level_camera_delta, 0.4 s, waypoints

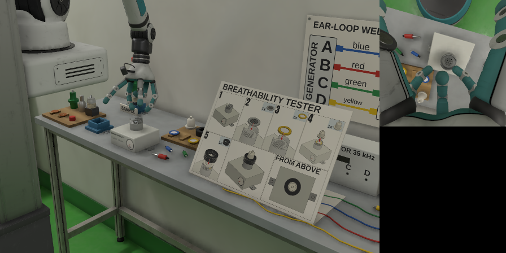R -176 484 1431, -7 96 -29, -16 27 95, 98, tips 0 -119 127, 110 -36 130, 18 25 147, 12 -18 94, -30 -10 148. Camera 624, 0 36 93, 100 0 0

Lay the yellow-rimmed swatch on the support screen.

R529499489492451491501t500500500i501500499m500501501r500500500l500500500
